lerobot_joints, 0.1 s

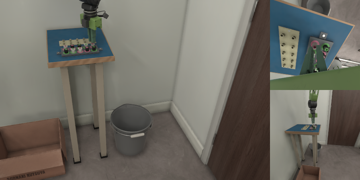R joints 7 62 94 0 24 8, 916 -105 834, 0 0 -100, -26 -97 0, 10. Torso joints 814. Camera -45 -848 1401, 73 37 -58, 48 -88 4
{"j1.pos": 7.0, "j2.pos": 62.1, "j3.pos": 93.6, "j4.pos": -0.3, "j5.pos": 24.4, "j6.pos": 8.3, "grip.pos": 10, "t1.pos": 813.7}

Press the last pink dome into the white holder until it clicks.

{"j1.pos": 7.0, "j2.pos": 62.3, "j3.pos": 93.6, "j4.pos": -0.3, "j5.pos": 24.3, "j6.pos": 8.3, "grip.pos": 1, "t1.pos": 813.7}
